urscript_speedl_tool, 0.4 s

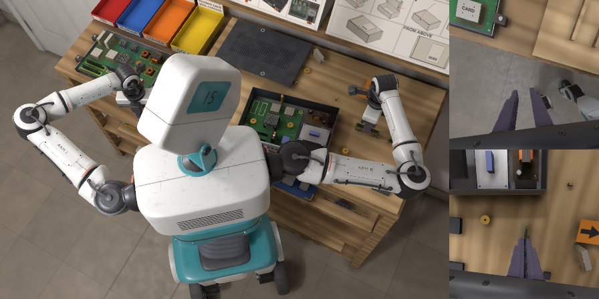R 354 1394 751, 0 100 1, 48 0 88, 3. L -401 1341 793, 0 100 -1, 100 0 -7, 26. Base. Camera 1448, -9 89 44, 100 10 0

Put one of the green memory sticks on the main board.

speedl(in_tool([0.145, -0.072, -0.114, 0.01, 0.00, -0.04]), a=5) # right
rq_move(255) # right
speedl(in_tool([0.000, 0.000, 0.000, 0.00, 0.00, 0.00]), a=5) # left
rq_move(204) # left
set_base([0.000, 0.000, 0.000])
